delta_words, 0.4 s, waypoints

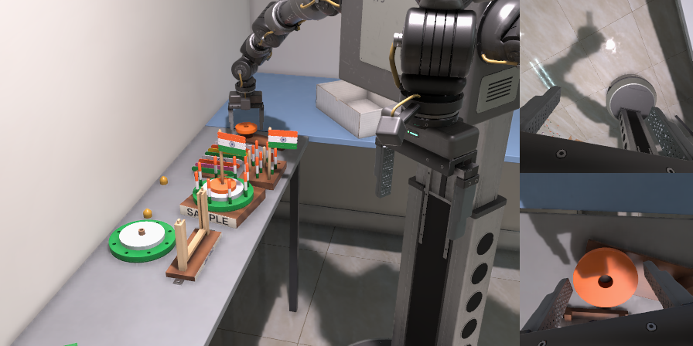R -62 860 1946, 0 100 -1, 100 0 -1, 90. L 189 402 653, 0 100 0, -56 0 83, 110. Base. Camera 908, -1 47 88, 100 2 0

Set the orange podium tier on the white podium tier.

R left 1 tipaway 0 close 17 L right 0 B500500500
